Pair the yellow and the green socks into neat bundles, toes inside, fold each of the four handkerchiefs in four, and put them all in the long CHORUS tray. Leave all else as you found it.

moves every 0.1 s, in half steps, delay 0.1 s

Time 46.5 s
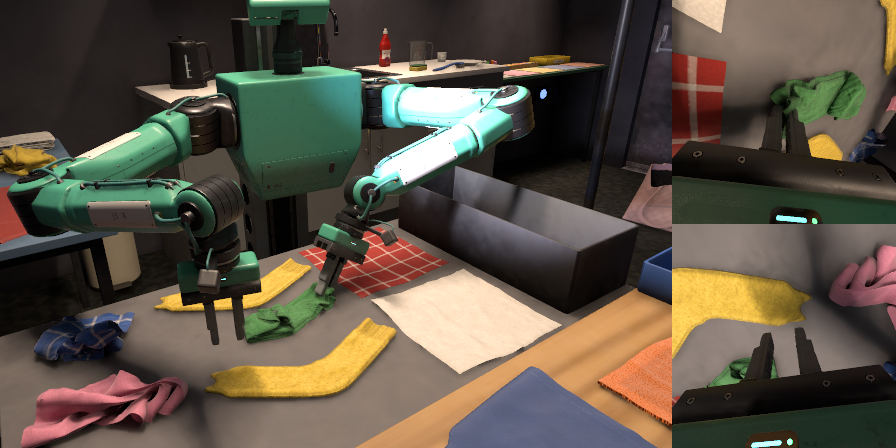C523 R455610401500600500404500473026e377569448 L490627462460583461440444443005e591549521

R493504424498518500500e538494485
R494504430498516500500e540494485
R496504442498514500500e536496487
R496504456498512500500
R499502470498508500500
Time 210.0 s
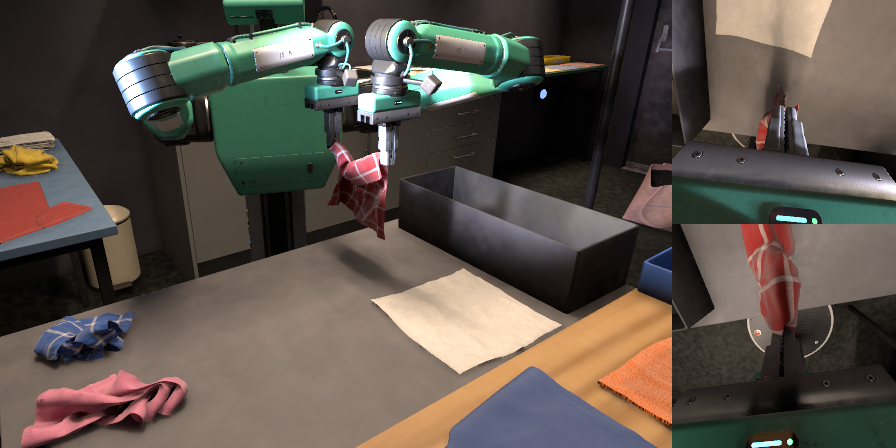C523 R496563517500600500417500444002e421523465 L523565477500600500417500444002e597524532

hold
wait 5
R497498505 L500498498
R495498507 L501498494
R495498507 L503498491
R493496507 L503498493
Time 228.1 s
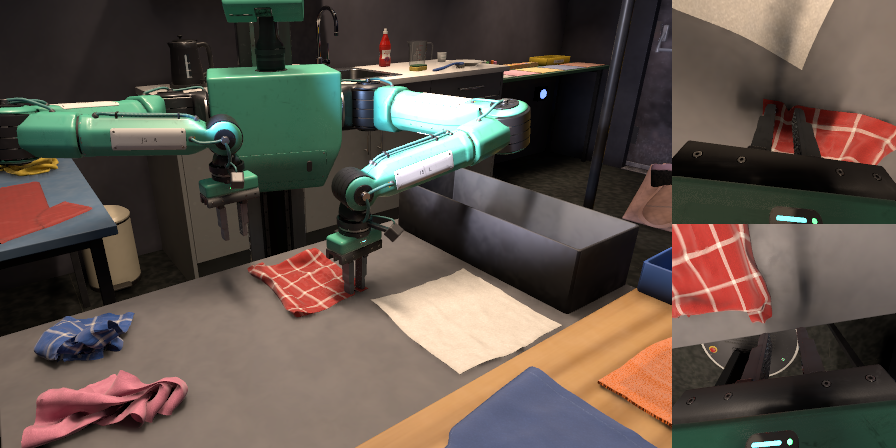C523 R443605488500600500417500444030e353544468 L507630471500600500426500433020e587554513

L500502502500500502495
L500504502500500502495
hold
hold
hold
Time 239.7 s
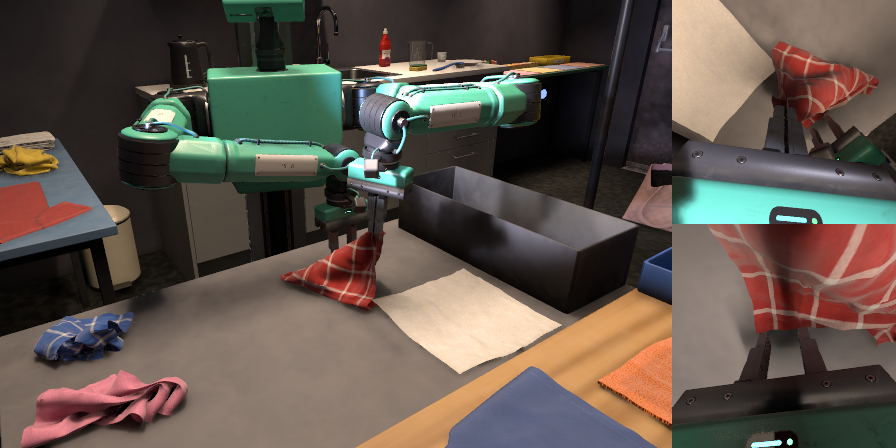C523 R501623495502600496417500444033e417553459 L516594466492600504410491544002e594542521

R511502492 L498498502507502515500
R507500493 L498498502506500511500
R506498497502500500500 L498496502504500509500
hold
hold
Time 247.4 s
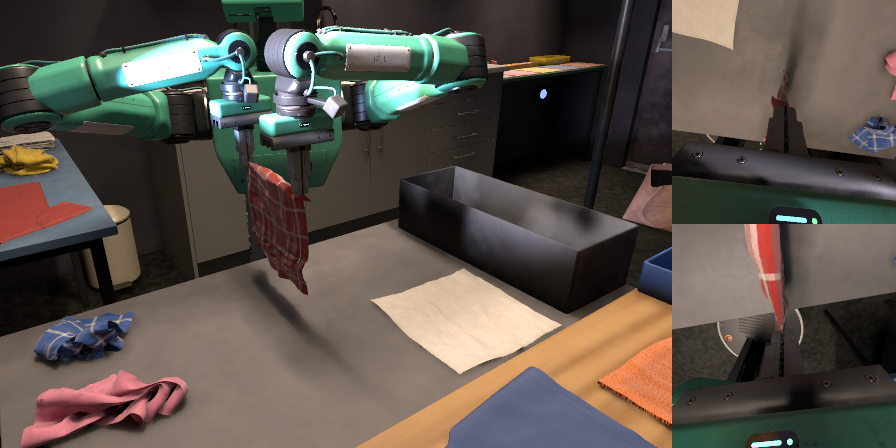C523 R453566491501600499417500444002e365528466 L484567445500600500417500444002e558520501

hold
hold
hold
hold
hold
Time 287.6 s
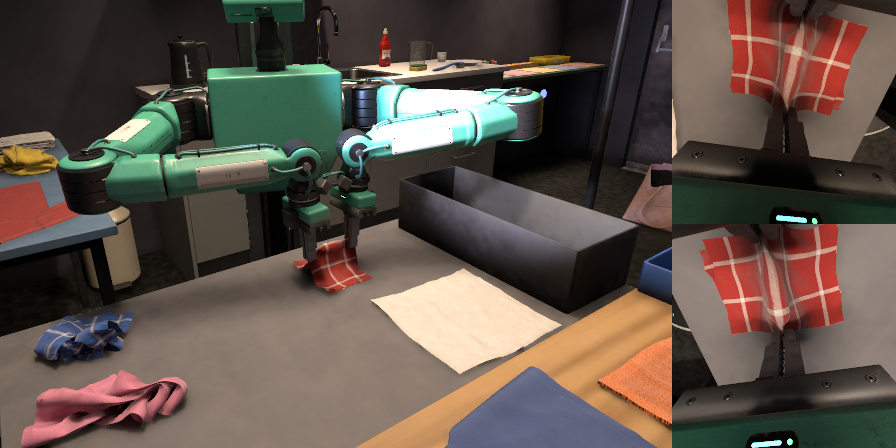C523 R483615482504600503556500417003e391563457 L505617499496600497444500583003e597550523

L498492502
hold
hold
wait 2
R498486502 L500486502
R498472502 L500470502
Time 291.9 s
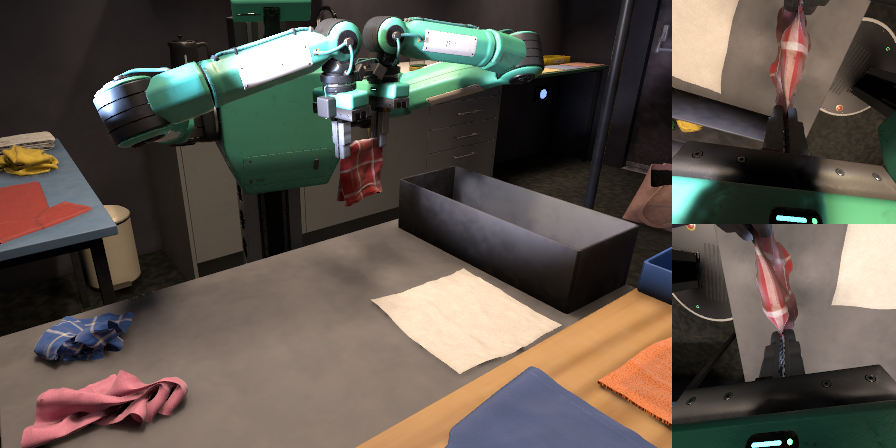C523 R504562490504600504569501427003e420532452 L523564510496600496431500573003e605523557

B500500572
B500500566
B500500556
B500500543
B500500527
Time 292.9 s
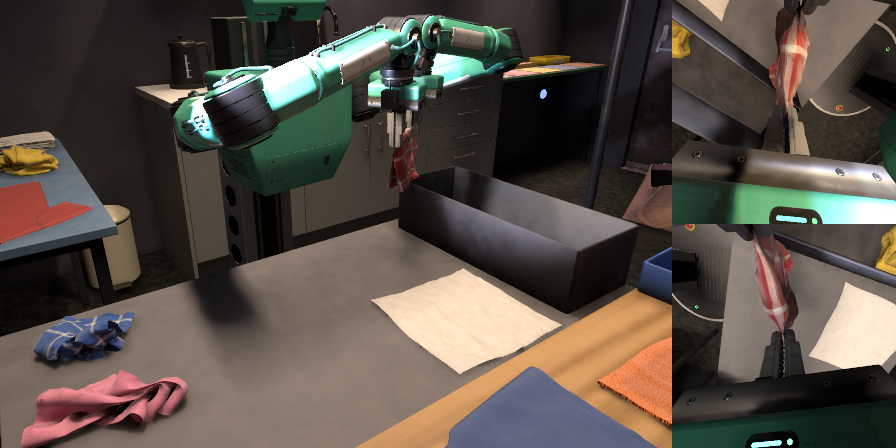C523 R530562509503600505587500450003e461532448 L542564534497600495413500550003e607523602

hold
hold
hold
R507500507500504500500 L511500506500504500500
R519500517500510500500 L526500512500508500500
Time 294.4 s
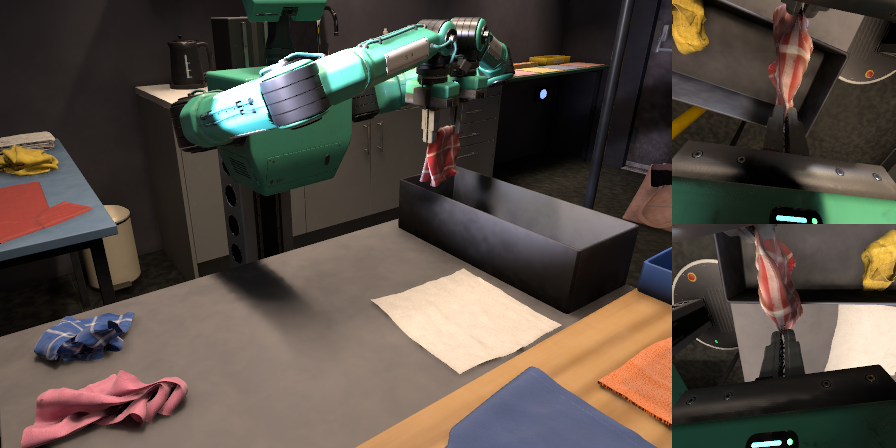C523 R553564526502600502566500425003e483527465 L573566545497600497434500575003e611536627

R538502532500516500500e535496536 L548502520500518498500
R533502527500514500500 L544500517500516500500
R524500520500512498500 L533500512500510500500
R515500514500508498500 L520498509502506498500
R505498507 L509498505502504498500
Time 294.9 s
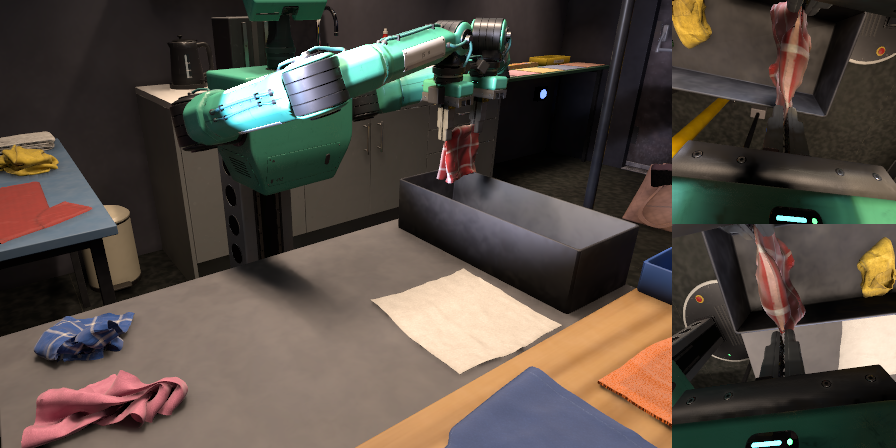C523 R561565532503600502557500418003e489526471 L583566549496600498443500582003e610539634

hold
R498498500500500500500
hold
hold
hold
hold
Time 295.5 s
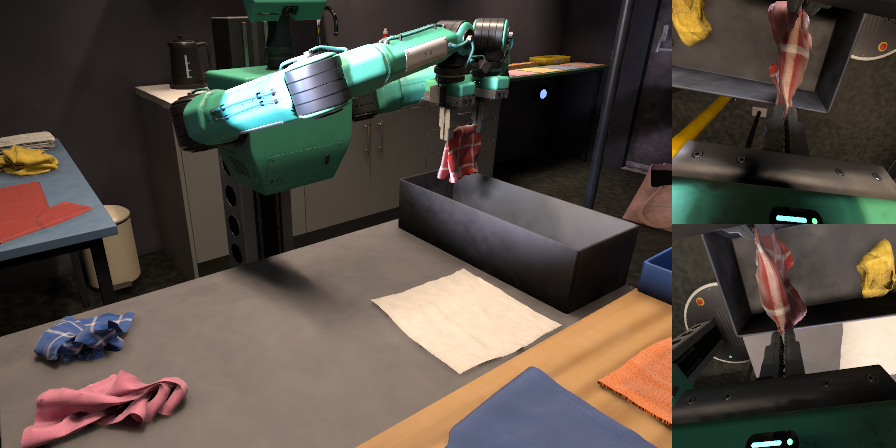C523 R562565532503600502556500417003e490526472 L584566549497600499444500583003e610539634

R496508499 L496508501
R496520499502500502500 L498520500500500502500
R496532501505500503500 L498532500503500504500
R498538500505500503500 L498538498505500503500
R498542498504500501500 L498542498505500503500
R498544498504500501500 L498542498505500503500
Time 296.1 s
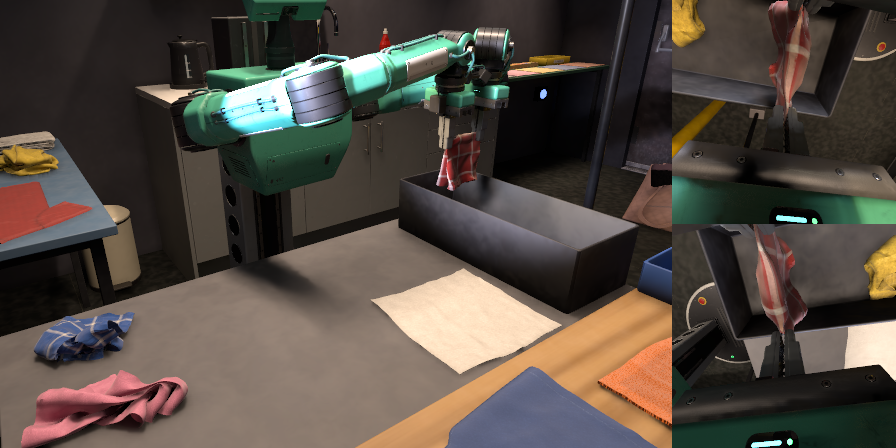C523 R562572532501600504556503417003e490532470 L584574549495600501444497583003e611543634

R496542499505500503500 L498542498504500501500
R496542501505500503500e503528495 L498542498504500501500
R498542498505500503500e501528494 L500544498505500503500
R498542498505500503500e501530494 L500542498505500505500
R499542496507500505500e504528497 L499542496505500503500
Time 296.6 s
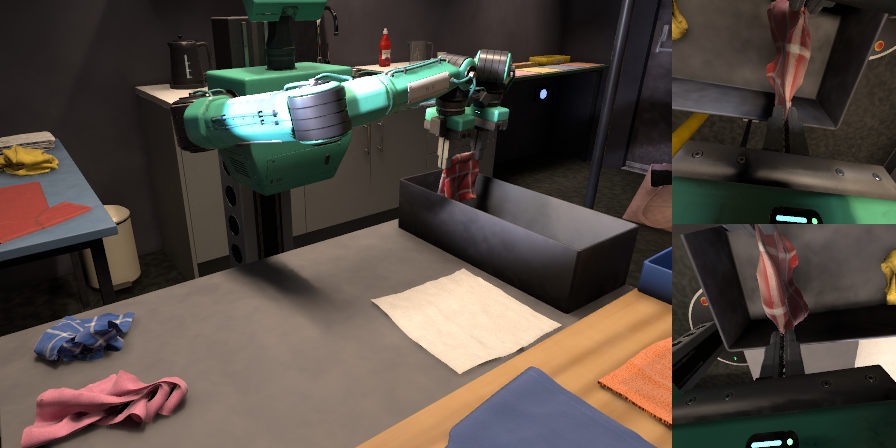C523 R562583532498600508556508417003e491538469 L584584548493600505444492583003e611546634

R499544496507500505500e501530496 L499542496505500503500
R499542496507500505500e504536497 L499542496507500505500
R499540496507500503500 L501540496507500505500
R503542493509500505500 L503540491507502505500e503506483
R504540489509500506500 L504540489509500506500e504506479
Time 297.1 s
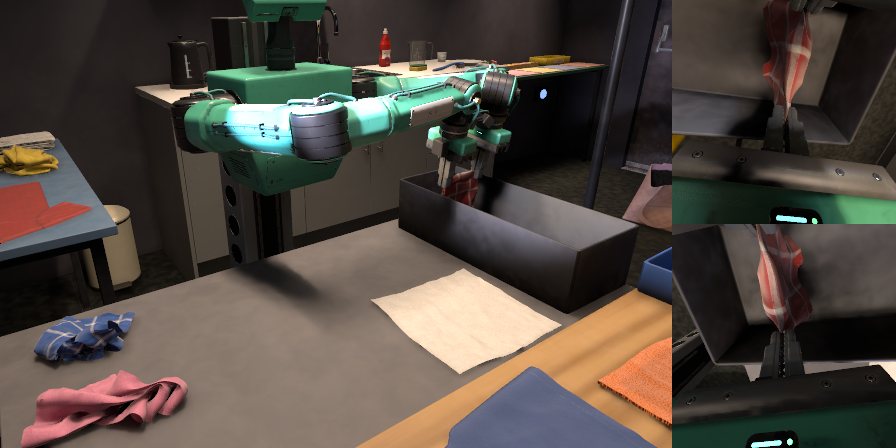C523 R562594531494599514556515418003e491546468 L584596547488599510445485582003e612550632

R509534484509500506500 L509534484509500506500e505510471
R512528478507500505500 L512528478509500505500
R516524473507500505500 L516522473507500503500
R517520469507500505500 L517518471507500505500
R519518470507500503500 L519518470507502505500
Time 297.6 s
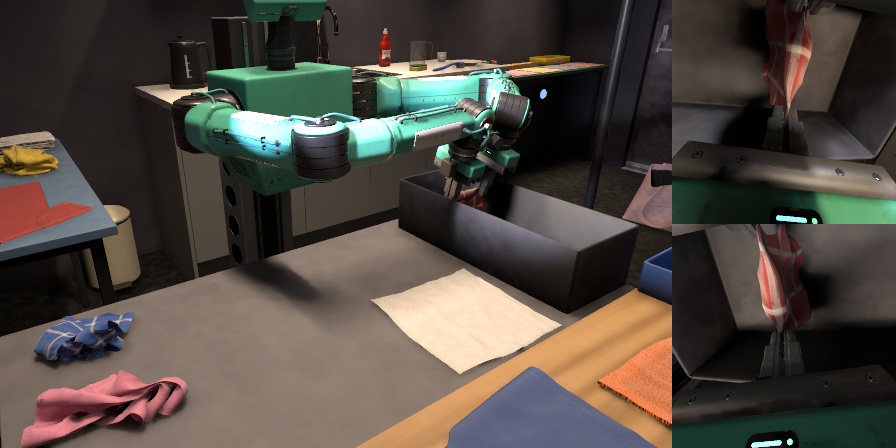C523 R566604525488597522554525420003e491555467 L588605542483597518446475581003e613553622

R519518470507500503500 L519518468507502503500
R519520470505500503500 L519520468505500503500
R519522470505500503500 L519520470505500503500
R517524473505500503500 L517522471
R517522471 L517522471504500501500
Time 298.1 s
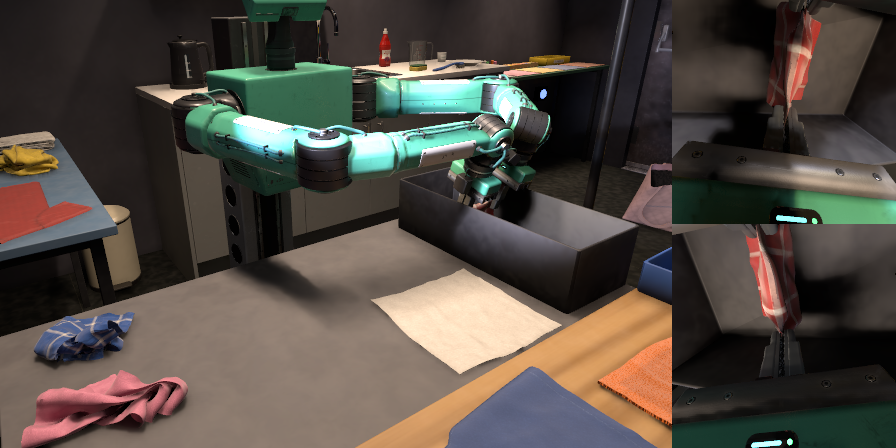C523 R571610517485595528553532422003e493560469 L594611534479595524448469580003e613555612

R517522471502500502500e508512513 L517522471
R517524471502500502500e513512516 L517524471502500502500
R517526471e515512518 L519524472
R517526473e511512516 L517526473
R517526471 L517524471
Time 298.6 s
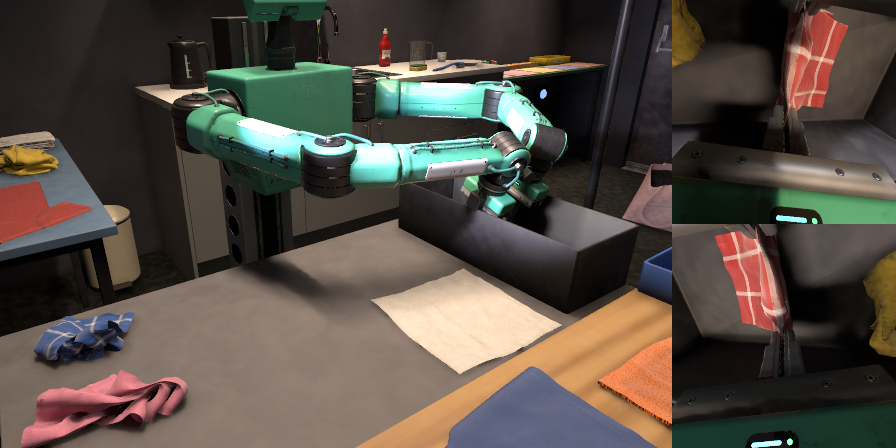C523 R576616509483594530553534422003e495563472 L599618526478594526449466579003e613558604

R517526471 L517524471
R516522473 L517522473
R514518477 L514518477
R509512482 L509512482e496502476
R506508489 L506506487
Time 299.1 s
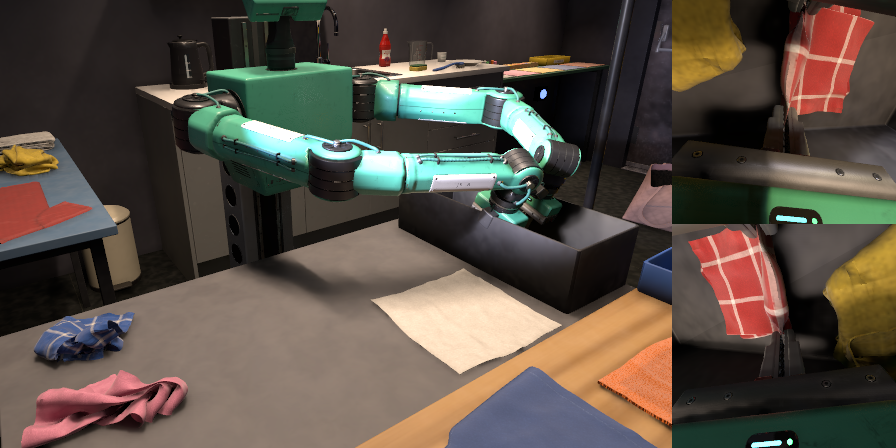C523 R581622503483594530553534422003e497565475 L603624520478594526449466579003e612561598

R501502494 L503502493
R500500498
L498498500
hold
R496498501500500500519 L498496500500500500519
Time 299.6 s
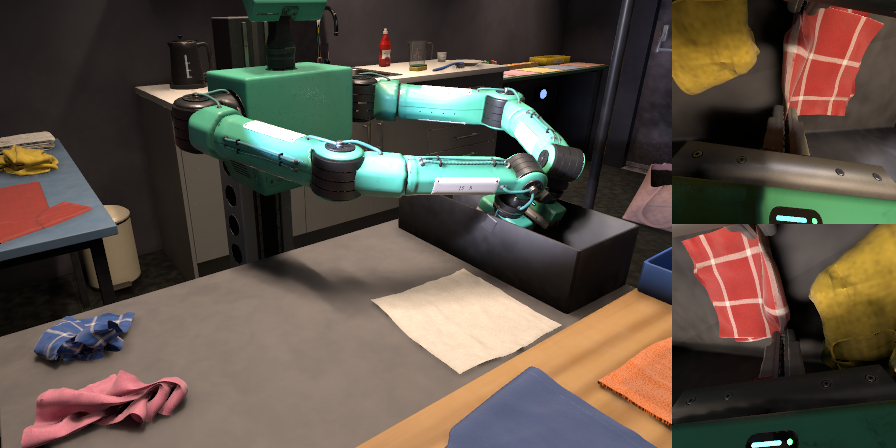C523 R582623501483594530553534422003e498566477 L604625518478594526449467579003e611560596

hold
L498498500
hold
hold
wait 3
R505488493 L503488493
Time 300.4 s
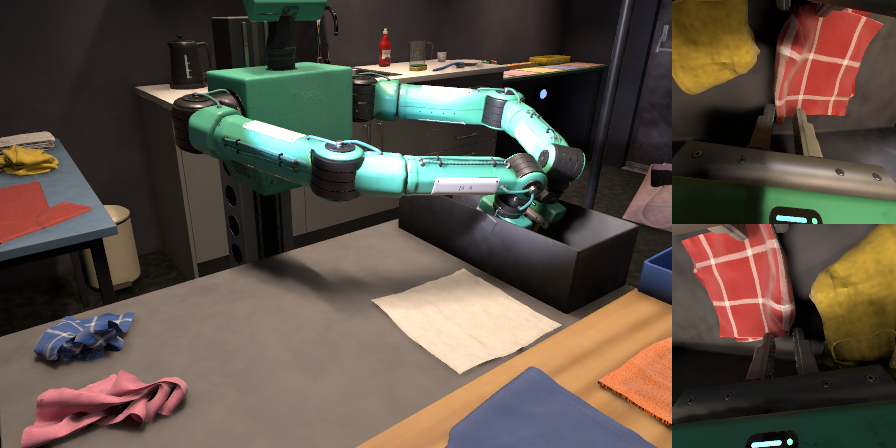C523 R582624501483594530553534422022e498566477 L604625518478594526449466579022e612560596

R510474486500500498500 L508474486
R510456486497500494500 L507456484497500496500
R506444489492500491500 L506444489493498493500
R503434493488500492500e497454492 L503434493490498492500
R499432496488500492500 L500432498488500492500e502470514
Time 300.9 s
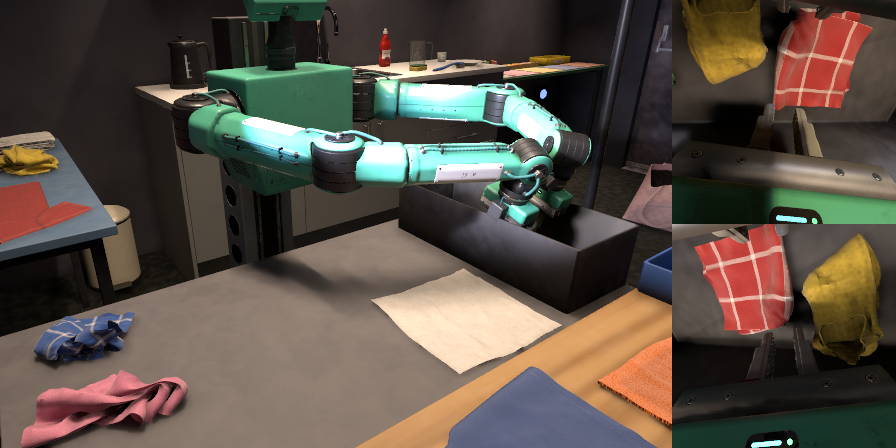C523 R584613498487596526554528421022e498559476 L606614515481596522447472580022e612556596

R498434500486500490500 L496434501488500492500e503470518
R494436503486500490500 L497434505486500490500e503468528
R491438508486500490500 L494436509486500490500
R490436510488500492500 L492436512488500490500
R490432512488500492500 L490434510488500492500
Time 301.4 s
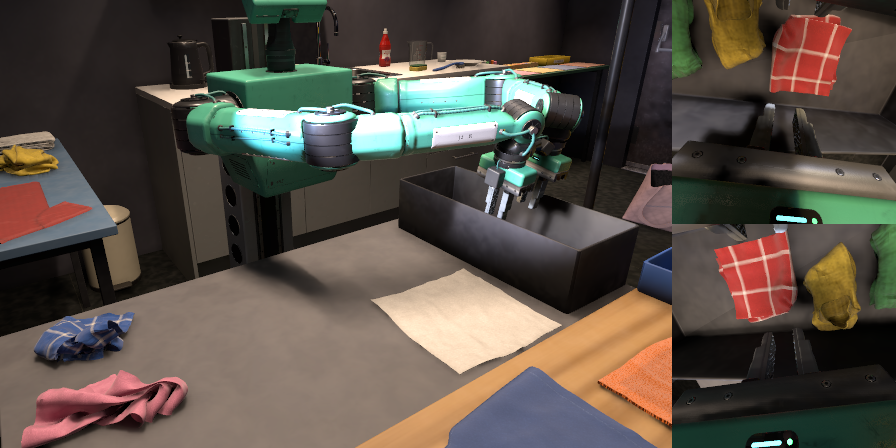C523 R583596499495599514556514418022e495547472 L606598516489599510445486582022e612548603

R488436512490500492500 L488436512489498494500
R488438512491502494500 L488436514491498494500
R488438512491502494500e494456501 L486438515491500494500
R488444514491500495500 L488444514493500493500
R488450512493500495500 L490450512493500495500
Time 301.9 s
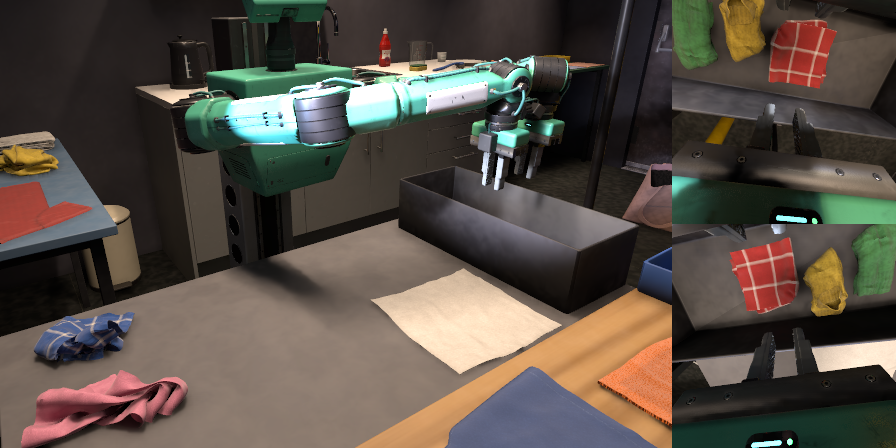C523 R581582502501600505556504417022e493539471 L604583519495600502444496583022e613544609

R491462508495500497500 L492462510495500497500
R494472503497500496500 L493472505
R496484503 L494484503
hold
hold
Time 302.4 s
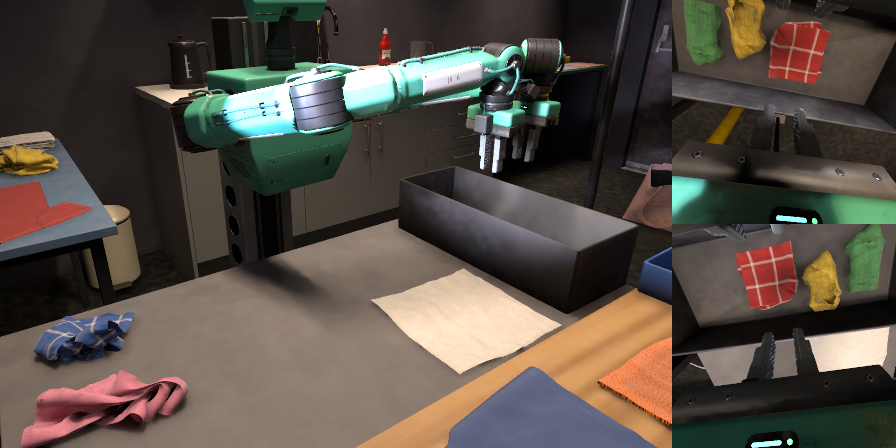C523 R580575504504600502556500417022e491533471 L602576521497600499444499583022e612541612

R496500501
B500500499
B500500491
B500500476
B500500458
R495498497500500500500 L495498497500500498500 B500500444
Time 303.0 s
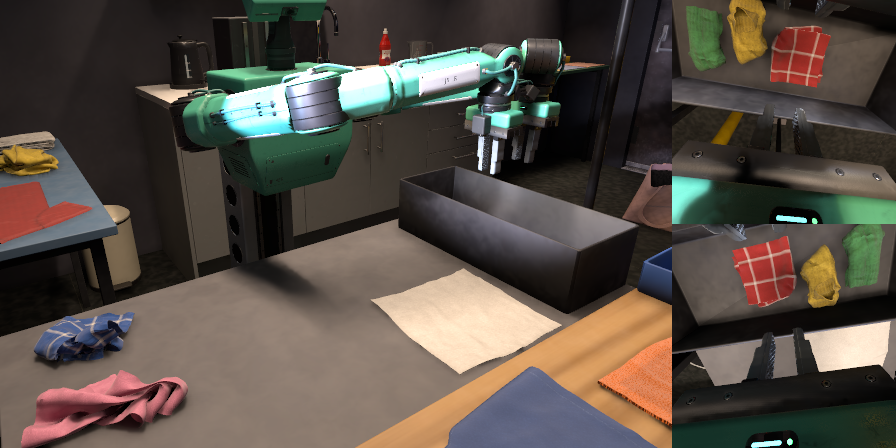C523 R578575501503600502554500416022e488533470 L601576517496600499446499584022e613541607

B500499435
B500499431
B500499434
B500500442
B500500454
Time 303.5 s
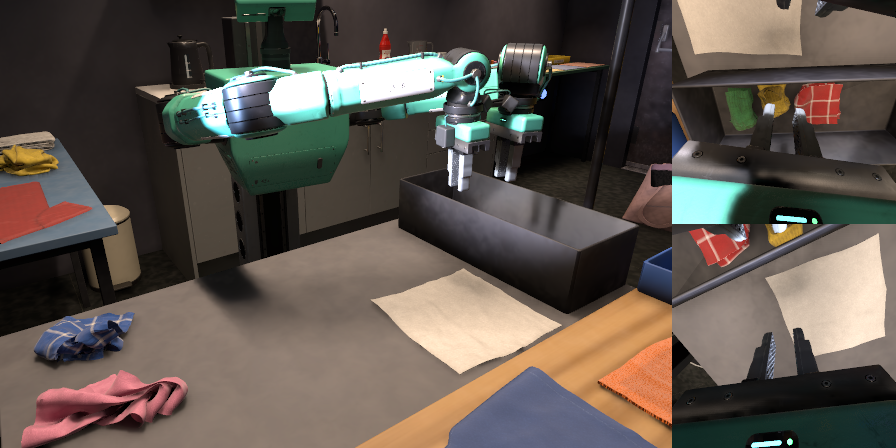C523 R554575475504600501533500406022e461533465 L580576485497600500467499594022e613541571

B500500471
hold
hold
hold
hold
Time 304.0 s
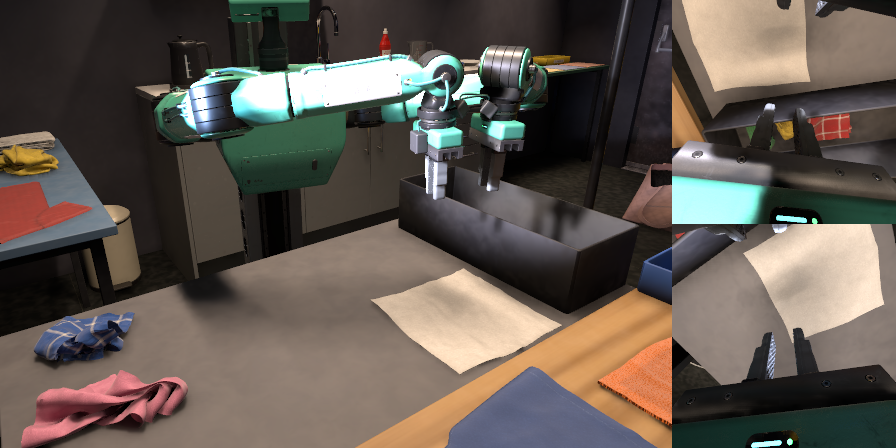C523 R544575466504600501525500403022e449533466 L571576474497600500475499597022e611541557

hold
R496500503500506500518 L504498489500492500518
R497504507500514500500 L514498477500484500500
R499510506500522502500 L522502464500476498500
R497512507500528502500 L525504457502472498500
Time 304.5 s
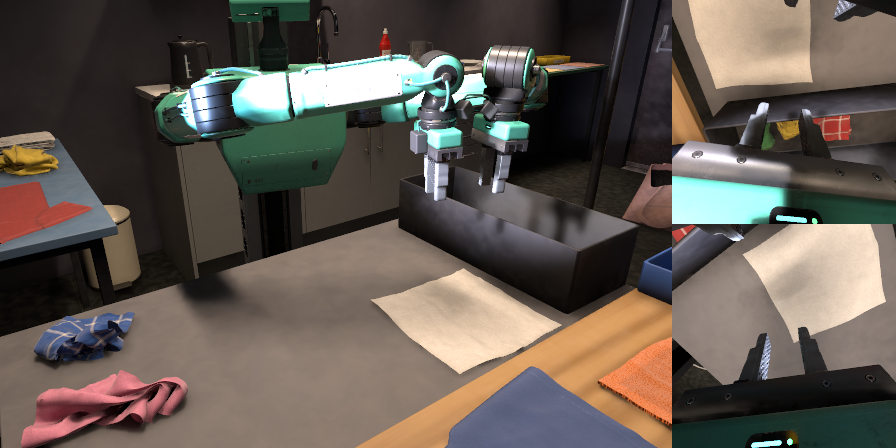C523 R544575467504600501520500402040e449533465 L572576472497600500470499595040e610541555

R497514507500530502500 L524508453502468498500
R497516507500530502500 L522510451500468498500
R497520507500530502500 L520512452500468498500
R497520509500530502500 L518514454500466498500e482498467
R497522507500530502500 L515516457500466498500
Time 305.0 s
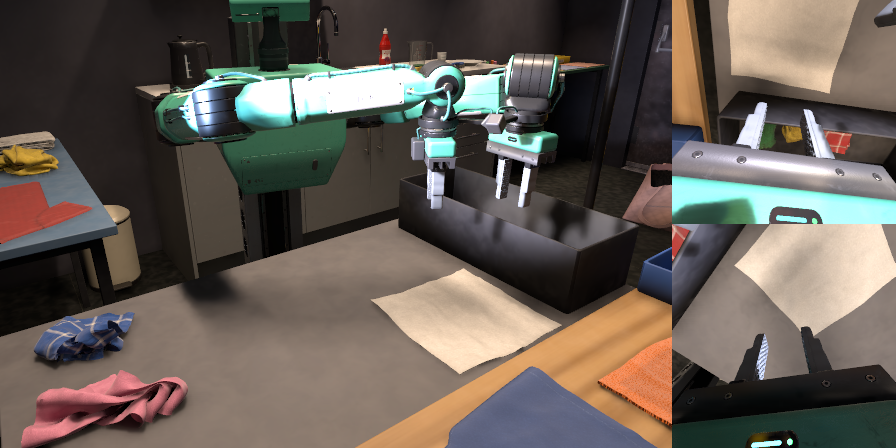C523 R544581468502600500492500400040e450535465 L579579459498600500443499582040e605541546

R499522506500530502500e507506503 L513516459500468498500
R499524506500530502500 L510518464500468498500
R499524506500528502500 L506520464500468498500
R499524504500528500500 L503520469500468498500
R499524504500526500500 L499520474500468500500
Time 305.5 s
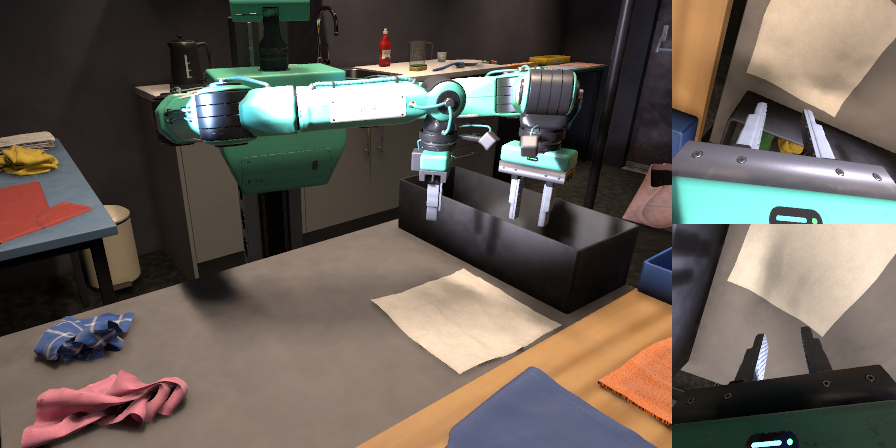C523 R544586469500600500468500405040e451537465 L582584449500600500423500564040e602542539

R498522502500522500500 L500518478500466500500
R499518504500520500500 L498516480500468500500
R498518502500518500500 L495518483500468498500
R498520502500518500500 L493520481500468498500
R500522502500518500500 L492522479500468500500
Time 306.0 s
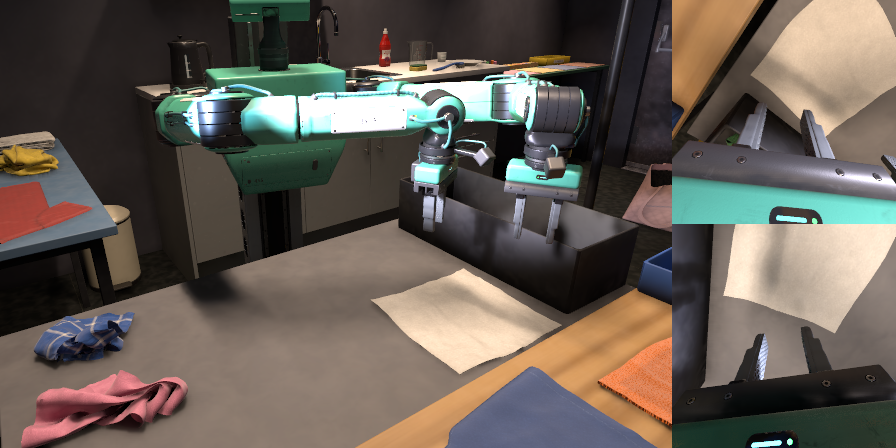C523 R545593470500600500448500414040e451540465 L582590442500600500407500536040e598545533

R500522502500518500500 L492524479500468500500e484510480
R498524502500518500500 L490526479498468500500e484506476
R498524502500518500500e504510501 L488528480498468500500
R498526502500518500500 L486530480500468500500
R500526502500518500500 L486530480500468500500
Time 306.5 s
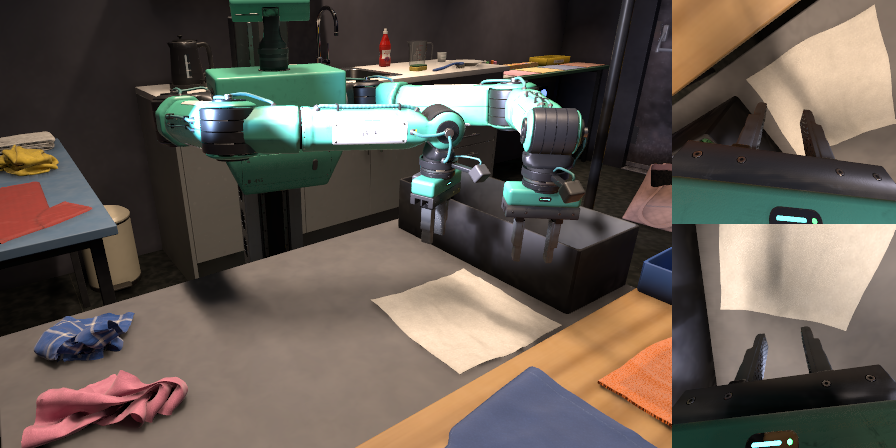C523 R545599470500600500436500423040e452543465 L581597437500600500401500511040e595546530

R498528502500518500500 L484534480500468500500
R498528502500518500500 L484534480500466500500
R498528502500518500500 L482534479500468500500
R498530502500518500500 L482536481500468500500
R498530502500518500500 L480538481500468500500
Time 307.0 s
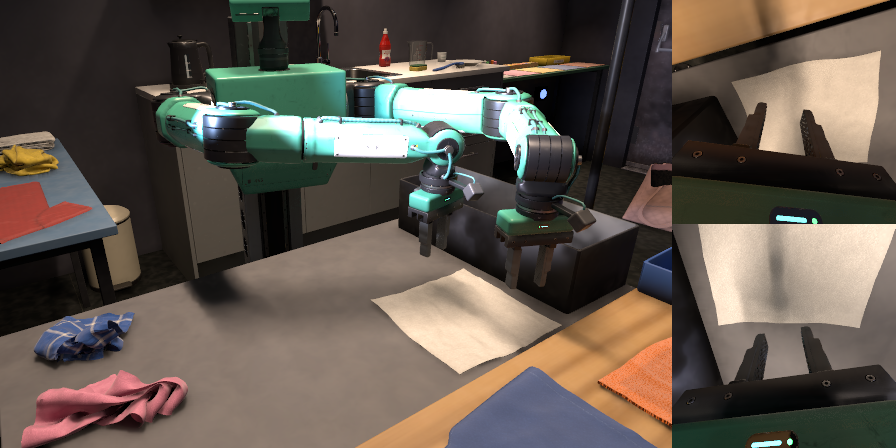C523 R545607470500600500424500435040e453546465 L577606432500600500402500481040e591551524

R498530502500518500500 L478538481500468500500
R498526502500516500500 L479534483500470500500
R498524502500514500500e507512503 L481530487500474498500
R498518502500512500500e505504503 L486522490500480498500
R498512502498508498500e504508501 L489514494498488500500
